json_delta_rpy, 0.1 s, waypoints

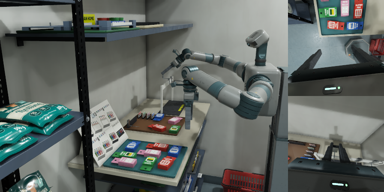R 748 -507 340, 77 -6 -64, -8 -100 0, 24. L 443 459 268, 0 0 -100, 0 -100 0, 128. Base. Camera 333 1854 788, 23 -94 -26, -97 -24 -2

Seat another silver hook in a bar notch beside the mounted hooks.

{"right": {"position": {"x": -18.8, "y": -47.7, "z": -29.4}, "rotation": {"roll": -0.1, "pitch": 0.0, "yaw": -0.1}, "grip": 0.15}, "left": {"position": {"x": 0.2, "y": 0.1, "z": -0.2}, "rotation": {"roll": 0.0, "pitch": -0.1, "yaw": 0.0}}, "base": {"forward": -0.1, "left": 0.2, "turn_left": 0.0}}
